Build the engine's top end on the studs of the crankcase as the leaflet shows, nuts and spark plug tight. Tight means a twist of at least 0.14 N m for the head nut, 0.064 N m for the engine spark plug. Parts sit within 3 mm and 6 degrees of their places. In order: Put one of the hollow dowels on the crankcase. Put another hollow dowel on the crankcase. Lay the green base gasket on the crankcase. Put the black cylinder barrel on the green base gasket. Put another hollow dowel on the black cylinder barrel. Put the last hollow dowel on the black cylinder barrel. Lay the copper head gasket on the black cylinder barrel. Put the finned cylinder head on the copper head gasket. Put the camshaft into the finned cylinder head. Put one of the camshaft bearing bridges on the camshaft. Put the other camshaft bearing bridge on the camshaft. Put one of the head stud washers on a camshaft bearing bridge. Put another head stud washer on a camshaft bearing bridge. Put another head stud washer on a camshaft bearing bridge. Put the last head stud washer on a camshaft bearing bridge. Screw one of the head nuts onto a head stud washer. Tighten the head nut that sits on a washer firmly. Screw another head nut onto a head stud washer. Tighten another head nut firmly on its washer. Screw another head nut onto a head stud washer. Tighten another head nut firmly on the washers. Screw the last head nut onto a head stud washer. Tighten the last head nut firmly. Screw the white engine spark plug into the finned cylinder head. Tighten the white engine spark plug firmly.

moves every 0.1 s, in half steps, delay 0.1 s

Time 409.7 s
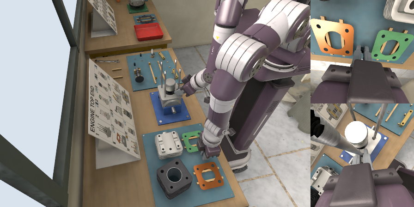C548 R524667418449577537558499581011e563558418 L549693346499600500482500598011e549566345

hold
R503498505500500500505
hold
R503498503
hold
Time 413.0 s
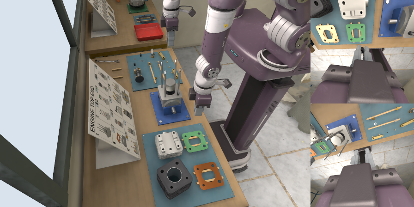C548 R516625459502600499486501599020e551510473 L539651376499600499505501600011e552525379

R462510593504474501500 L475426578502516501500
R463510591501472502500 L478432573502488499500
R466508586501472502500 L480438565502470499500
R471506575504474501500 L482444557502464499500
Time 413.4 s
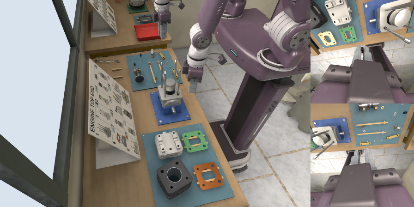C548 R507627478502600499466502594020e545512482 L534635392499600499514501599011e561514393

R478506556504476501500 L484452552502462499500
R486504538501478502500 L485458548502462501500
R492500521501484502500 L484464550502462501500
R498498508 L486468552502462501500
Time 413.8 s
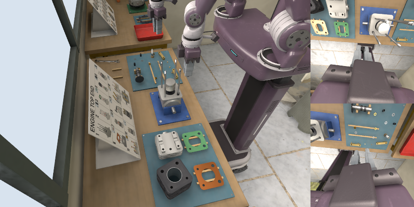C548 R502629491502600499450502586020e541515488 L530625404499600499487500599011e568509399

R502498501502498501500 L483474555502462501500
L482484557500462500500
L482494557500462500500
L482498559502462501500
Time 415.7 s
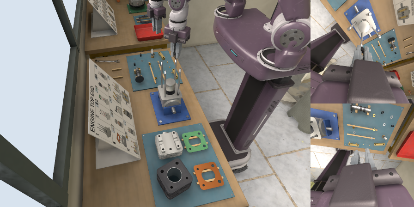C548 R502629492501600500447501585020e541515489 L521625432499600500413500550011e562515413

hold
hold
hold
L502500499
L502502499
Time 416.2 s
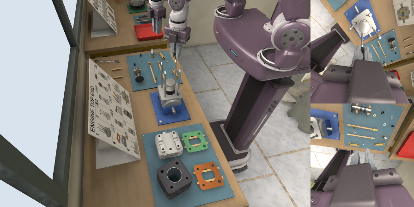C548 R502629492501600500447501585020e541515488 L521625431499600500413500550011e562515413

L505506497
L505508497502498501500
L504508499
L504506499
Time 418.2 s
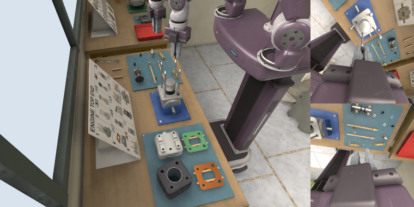C548 R502629492501600500447501585020e541515488 L521625431500600501413499549011e562515413

L504502499
hold
hold
hold
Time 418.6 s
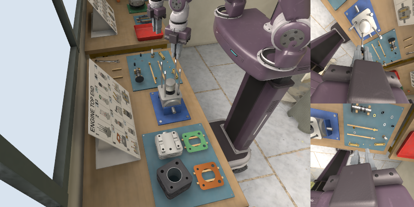C548 R502629492501600500447501585020e541515488 L521626431500600501413499549011e562515413

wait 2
L502500499
L502502499
L502504501
L502504501
L502504499
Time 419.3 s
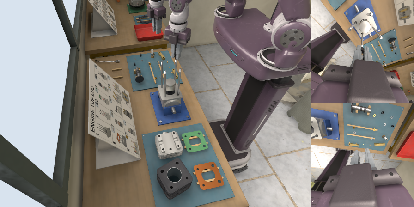C548 R502629492501600500447501585020e541515488 L521626432500600501413499549011e561515413

L502506499
hold
L502502499
hold
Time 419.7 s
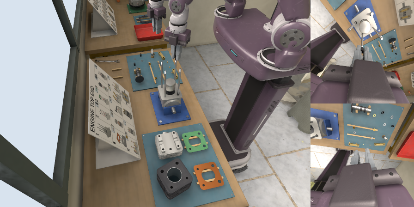C548 R502629492501600500447501585020e541515488 L521628432500600501413499549011e561516414

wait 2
L502500499
L502504499
L502510499498502501500
L502514499
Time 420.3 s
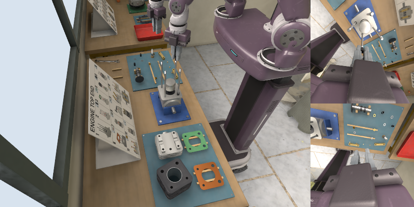C548 R502629492501600500447501585020e541515488 L521628432500600501413499549011e560516414

L503516497493500504500
L503516497485500508500
L503512497480500513500
L501506496475500514500
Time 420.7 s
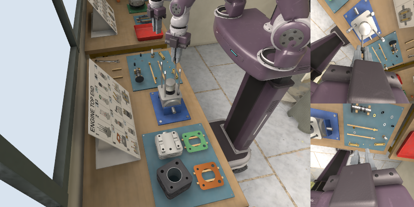C548 R502629492501600500447501585020e541515488 L521632432497600494413500550011e559518417

L503502497473500515500
L503500497472500517500
L503502497472500519500
L501502496470500519500
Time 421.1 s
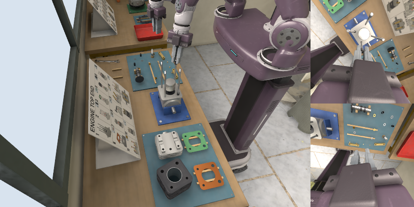C548 R502629492501600500447501585020e541515488 L521633432486596475413500549011e562521424

L501502496471500517500
L501502496472500517500
L501502496472500517500
L503504497475500516500
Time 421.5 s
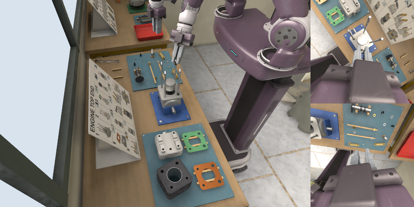C548 R502629492501600500447501585020e541515488 L521634431474585455413500549011e563526433

L503508497483500510500
L503512497491500504500
L503518497498500499500
L503524497505500497500
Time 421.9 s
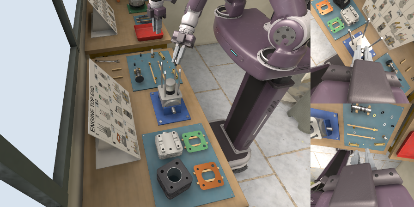C548 R502629492501600500447501585020e541515488 L521635431467576443413500549011e564532439

L503534497
L503542497505500497500
L502552499
L502556499
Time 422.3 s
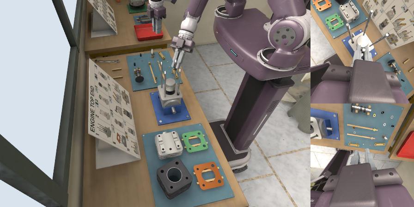C548 R502629492501600500447501585020e541515488 L521642431469578445413500549011e561536440

L502560499
L502558499
L502554499
L502550499
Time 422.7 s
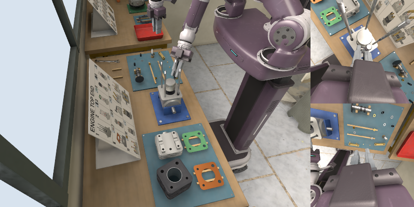C548 R502629492501600500447501585020e541515488 L521655431469578445413500549011e558547444

L503540497
L503530497
L502522499
L502516499
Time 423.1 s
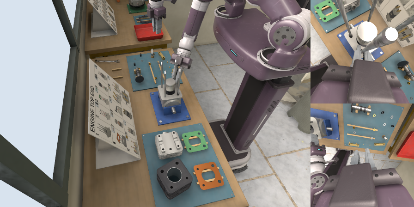C548 R502629492501600500447501585020e541515488 L521664431469578446413500549011e556555446

L502510499
L502506499
hold
hold
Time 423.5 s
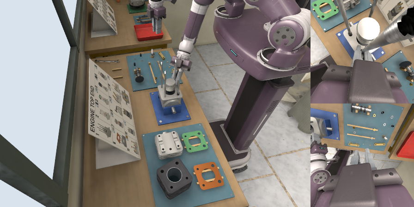C548 R502629492501600500447501585020e541515488 L521667431469578446413500549011e556558446

hold
L502498499500500500505
hold
hold
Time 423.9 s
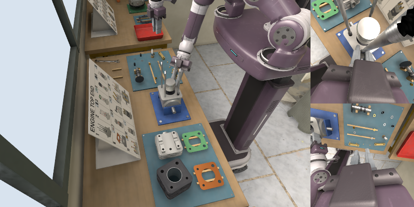C548 R502629492501600500447501585020e541515488 L521668431469578446413500549016e556558446

hold
L504494501
L507488506501500502500
L511480513504500499500
L515472521509500490500
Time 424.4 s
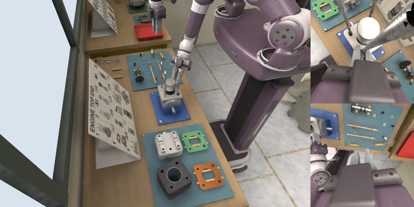C548 R502629492501600500447501585020e541515488 L521666432469578446413499550016e556557446

L520466526515498481497
L523462531523496475500
L525456532526496474500
L524448534527496476500
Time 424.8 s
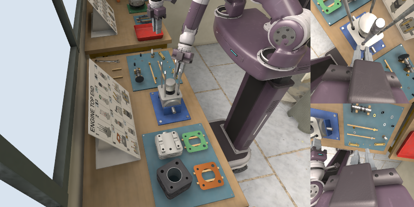C548 R502629492501600500447501585020e541515488 L525660438478587455413504549013e557547444

L521438531530496481500
L516430525529496483500
L514428518531494486500
L509426511534492489500
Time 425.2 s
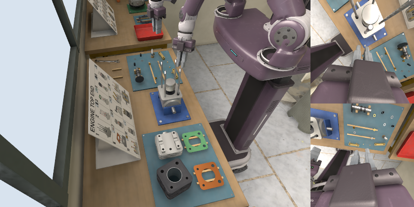C548 R502629492501600500447501585020e541515488 L529647445492596475413505548013e560532436

L507430496532490490500
L509442475527490493500
L508458455518490496500
L512472433507490498500
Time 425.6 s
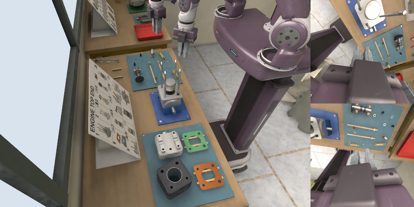C548 R502629492501600500447501585020e541515488 L531633444498600497410500544013e564518423

L512488416502488499500
L515502409500488500500
L515516409498490499500
L514528412498490499500
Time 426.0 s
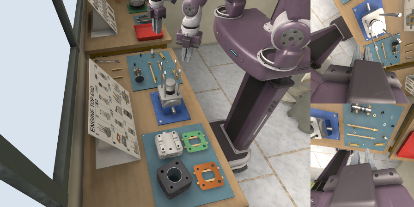C548 R502629492501600500447501585020e541515488 L533630428499600501407499536013e566513412

L514540417498490499500
L513552421498492499500
L512558425498488499500
Re502500501 L514562425498482501500e446540462
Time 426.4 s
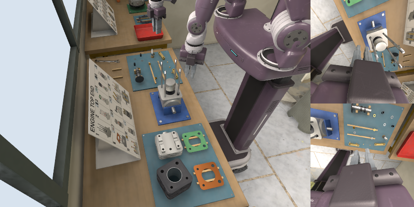C548 R502629492501600500447501585020e541515488 L535638410499600501405499530013e560516404

Re494496500 L514562427498476501500e468524479
Re494496500 L514562427500472500500e450550449
L512562425500470500500
L510562424499468502500
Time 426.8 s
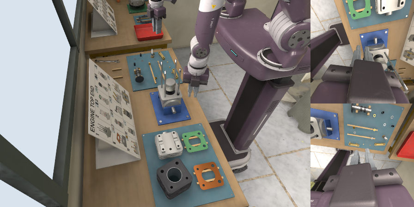C548 R502629492501600500447501585020e541514488 L538652394500600500401500514013e550526394

L509560428499468502500
L511562428499474502500
L513564431499480502500
L511564437498488499500
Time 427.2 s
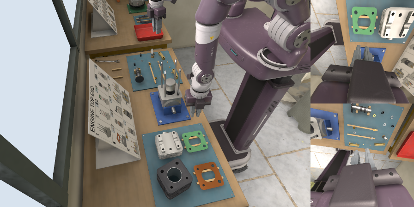C548 R502629491501600500447501585020e541514488 L539666378499600500400499492013e543539378

L508560448498490499500
L507554460498490501500
L507542475498490501500
L505530489499492502500
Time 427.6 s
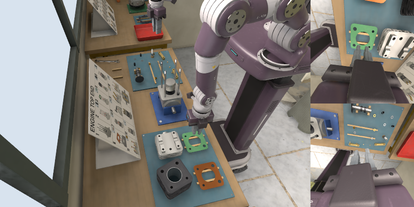C548 R502629491501600500447501585020e541514488 L541679366500600500401500483013e541552366

L503518497499494502500
hold
hold
hold
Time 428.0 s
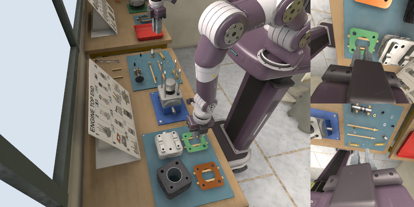C548 R502629491501600500447501585020e541514488 L542683364499600500402499479013e541557364

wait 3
L500500500
L499500502
hold
hold
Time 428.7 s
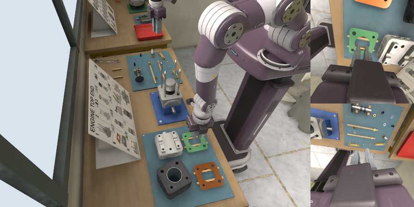C548 R502629491501600500447501585020e541514488 L541684365499600500402499479013e541557364

hold
L502506501
L502516501
L501528502
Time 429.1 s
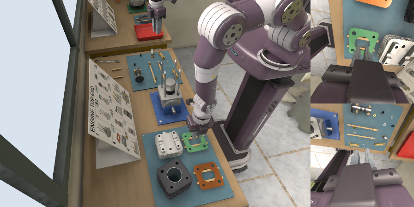C548 R502629491501600500447501585020e541514488 L541685365499600500402499479013e541557364

L501536502
L500536500500500500500
L500532500
L502522501
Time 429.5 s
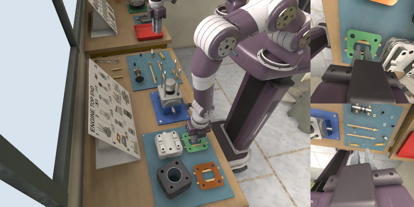C548 R502629491501600500447501585020e541514488 L541693365500600500402500479013e539565364

L502510501
hold
L502500501500500500519
hold
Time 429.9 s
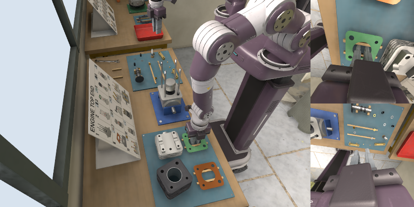C548 R502629491501600500447501585020e541514488 L541695365499600500402499479016e539568364

hold
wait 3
R495502503499504502500 L502496501500500500505
R486508505500510506500 L502494501
R468520510503516513500 L502486501
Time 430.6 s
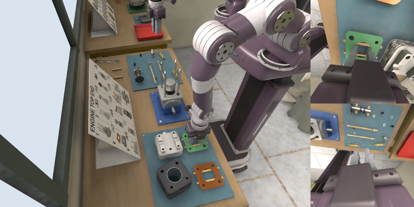C548 R501629492500600500449500586020e540515489 L541695365500600500402500479031e539568364

R450530517503522519500 L500474500
R435538524503522528500 L500454500
R431540527504518532500 L501436502
R435536519502510532500 L501428504500498500500
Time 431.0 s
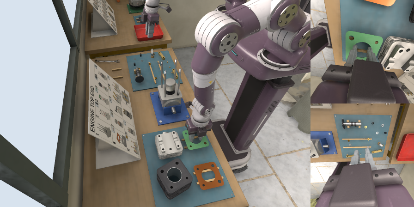C548 R489637495485599503463492592020e535520490 L541687365499600500402499479031e540562364

R439532510500502529500 L500428506
R443530503498500529500 L498428508
R451528491493498527500 L494430515500504500500
R456526480485494525500 L491434525501508498500
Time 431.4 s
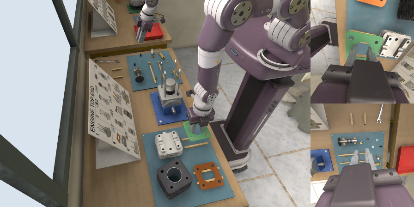C548 R476645497465594504468485593020e528528491 L540672367499600500402499478031e543547367

R461530467477492523500 L486430536501514498500
R468530458473492522500 L481424547500522500500
R477526448470490519500 L478420556500526500500e537434562
R491524442465490513500 L475418560501526498500
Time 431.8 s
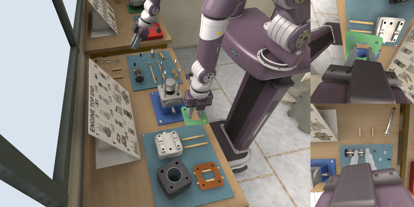C548 R467652489452587486464495593020e520535494 L537656375499600500400499491032e548532377

R502522438462490508500 L475418562501518498500
R509518438464488505500 L473420561502504499500
R519516439463488500500 L473422561502494499500
R527512439461488498500 L472424563502490499500
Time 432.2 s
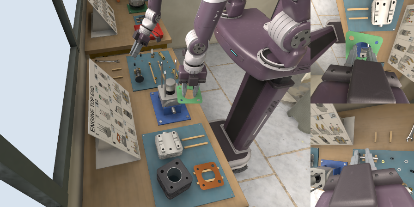C548 R468657476450577461458517589020e516544496 L531638388499600499400499499032e557518389

R532508442462488496500e478536513 L471434567500490500500e521480520
R536506445465488492500 L469452575500488500500
R541504449466488489500 L465470582502488501500
R546502452466488487500 L462486587502488499500
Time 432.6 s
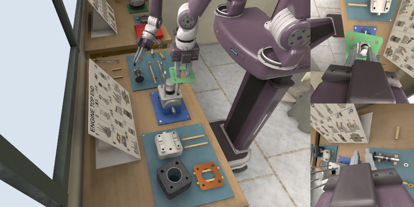C548 R474659464458566438453542577020e512552498 L524626404499600499400499491032e564512398

R549498455466488487500 L463498581502488499500
R551496458467488485500 L471508569502488501500
R554494461468486481500 L481512549501490502500
R558492464468486479500 L490510528501492502500
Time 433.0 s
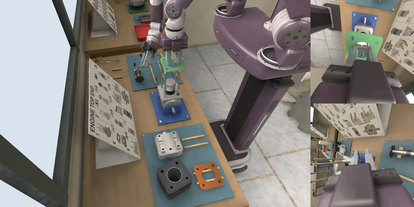C548 R484659455470554421453564561020e510559499 L516626420500600499402500482032e560515406

R556490468470486479500 L496508514502494501500
R555488472472486480500 L499502504502496501500
R556486476473486478500
R557484480473488476500
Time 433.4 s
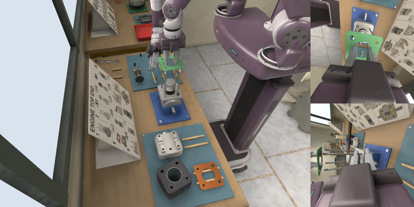C548 R496657449486539409460582541020e509565501 L515628423500600500402500478032e558517409

R554484484474488474500
R550482485474490474500
R545480487474492474500 L502500499
R540480490474494472500
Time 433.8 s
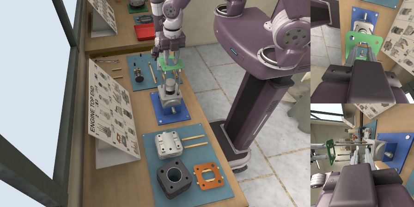C548 R507654446499522402475594522020e509571502 L515628423499600500402499478032e558517409

R531480494476498473500
R524480496478500473500
R519484497481500478500
R513488497486500484500
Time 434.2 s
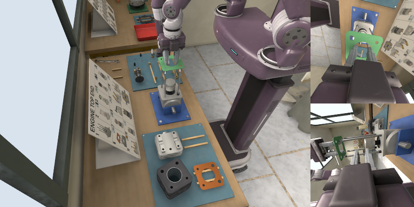C548 R513650445503505400495600505020e509578503 L515628423499600500402499478032e558517409

R507492498492500490500
hold
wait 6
L503498497
hold
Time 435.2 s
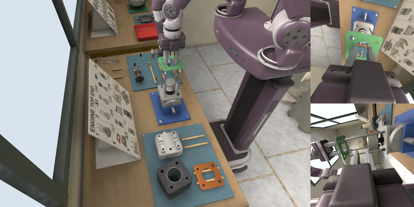C548 R514649445503500400501600500020e509580503 L515628423499600500402499478032e558517409

hold
hold
L504500499
L504504499
L503508497
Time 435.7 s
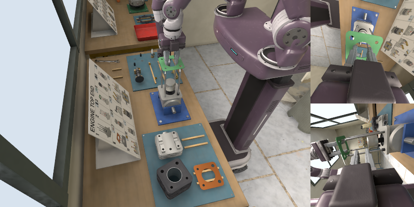C548 R514649445503500400501600500020e509580503 L515628423499600500402499478032e558517409

L503512497
L502512499
L502510499
L502506499
